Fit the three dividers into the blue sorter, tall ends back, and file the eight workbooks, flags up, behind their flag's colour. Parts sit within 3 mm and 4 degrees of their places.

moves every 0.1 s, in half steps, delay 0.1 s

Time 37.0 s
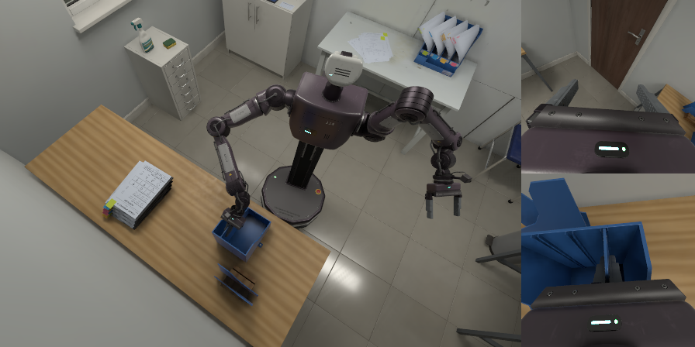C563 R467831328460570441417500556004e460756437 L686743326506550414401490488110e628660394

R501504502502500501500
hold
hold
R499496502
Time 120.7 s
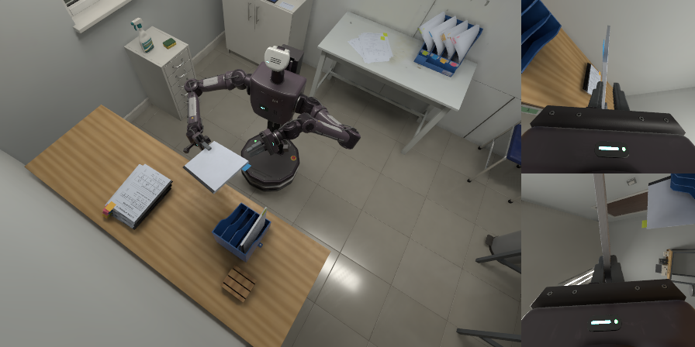C563 R448787425556455431537589472009e408811552 L495759404413525458461412528018e622776440

R501494502497500497500
hold
hold
L487510495501500502509e493498496
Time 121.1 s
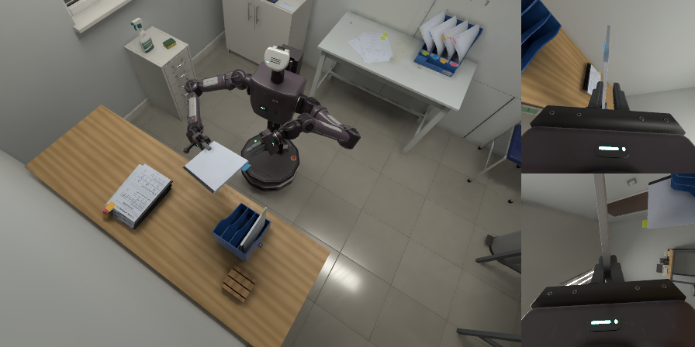C563 R448787425556454430538588472009e409811552 L495759404413525458461412528018e622776440

L472522482
L458522477499500502500
L452516477499500502500
L456510480
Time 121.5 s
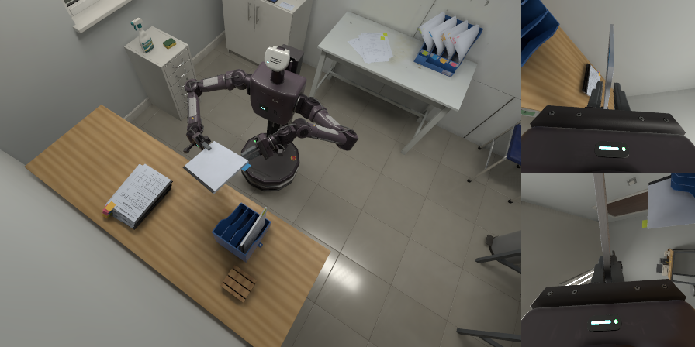C563 R448787425556454430538588472009e409811552 L488763400412524458463411528026e618776438

L463510484
L473506491
L486502496
L496498499
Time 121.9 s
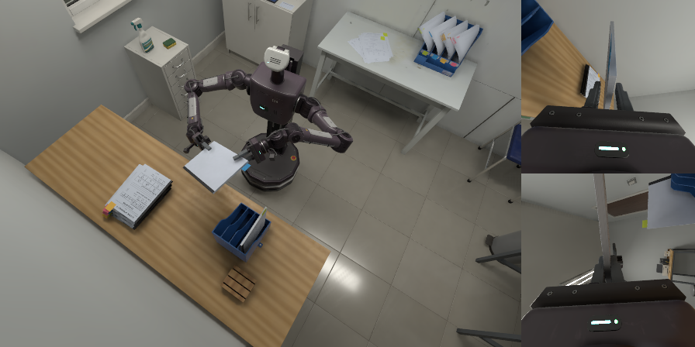C563 R448787425556454430538588472009e409811552 L480765396412524458463411527027e611775435

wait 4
L501498502500500500473
hold
hold
hold
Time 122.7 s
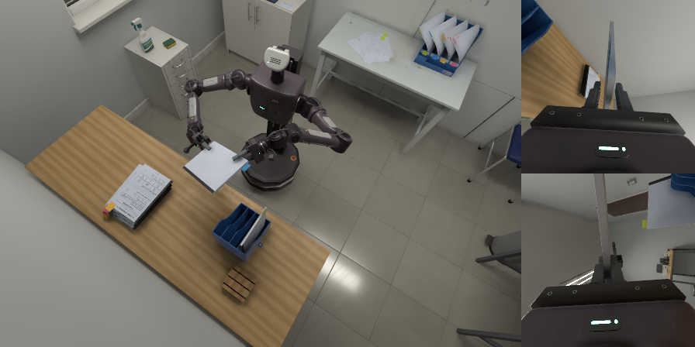C563 R448787425556454430538588472009e409811552 L479765396412524458463411527027e610775434

hold
hold
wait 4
R501498502498498499527
hold
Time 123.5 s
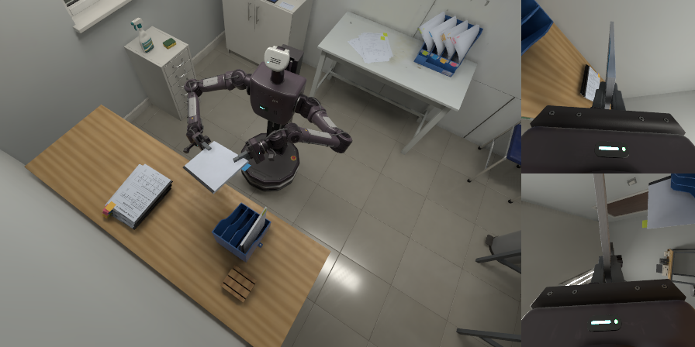C563 R448787425556454430538588472009e409811552 L479765396412524458463411527009e610775434

R503498503498500499500
hold
L503496503
hold
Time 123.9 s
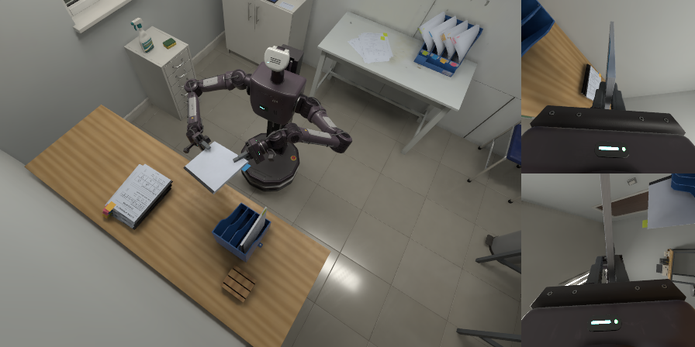C563 R448787425556454431538588472027e408811552 L480766396413526459461412527009e610775434

hold
hold
R496504509
R486512523
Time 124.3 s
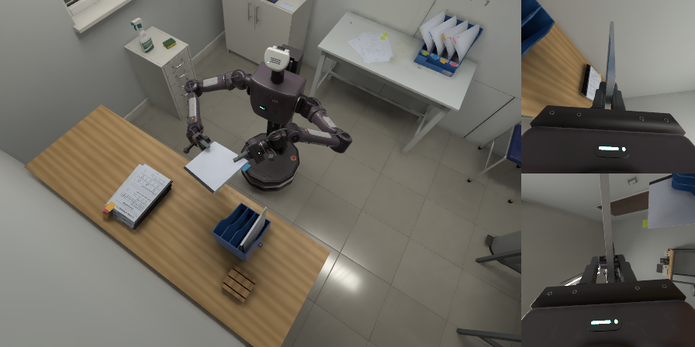C563 R448787425556454431538588472036e409811552 L480766396413525458461412527009e610775434

R471522542 L509488498496498501500
R456534559 L521476489489496495500
R441548559500508500500 L536460474481494487500
R428564545499526502500 L548444457473492478500
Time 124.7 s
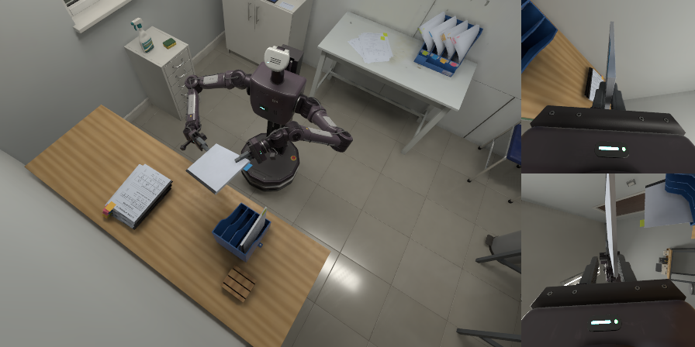C563 R439794435555454430537588472036e409810559 L483763394415527455456416531009e610774435

R420576523499542504500 L555432438466492473500
R418582499503550503500 L556424421463490468500e480446511
R420586483508554502500 L550422412463490466500e465436514
R424586476510554501500 L544418410463492466500
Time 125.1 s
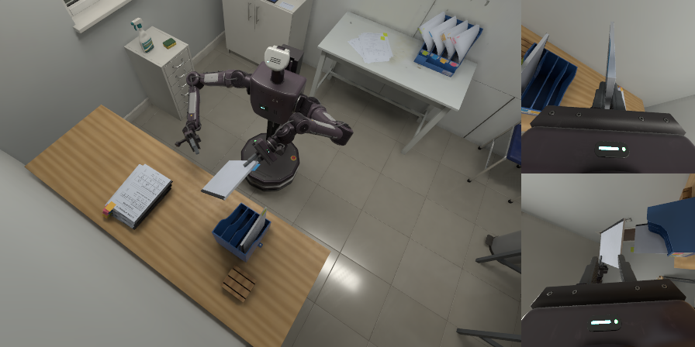C563 R421811438531457415525590463036e410810567 L494749379427535442435440547009e608763437

R429584471515552500500 L538418411464494464500
R434582466519550499500 L535418412464494464500
R437580465523550500500 L530426423467496467500
R441576466525550500500e506528462 L526434439471496470500
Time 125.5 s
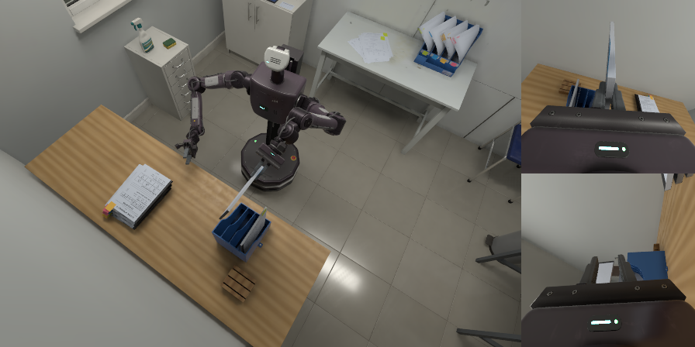C563 R406830431496468406511594467036e411817565 L502732359441539430420476554009e595749441

R445570467527546501500 L522446456475498477500
R448562470529544501500 L515462473483498485500
R455552476529540501500 L510478484489500493500
R463542482527534501500 L504488493494500498500
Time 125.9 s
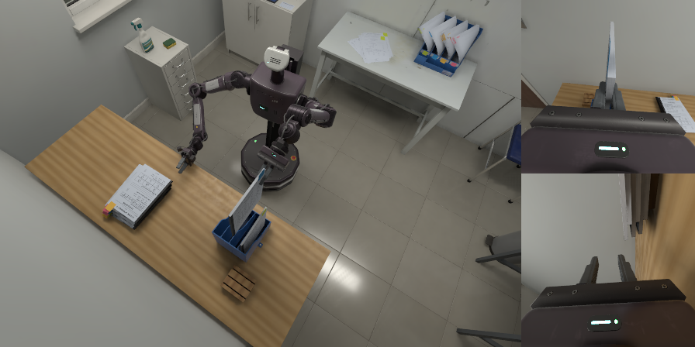C563 R393845424463487408502599485036e413823557 L505723350448538423417498555009e583741446

R474528489520524501500
R483516495514516502500 L501496502496500501500
R490508499510510501500
hold
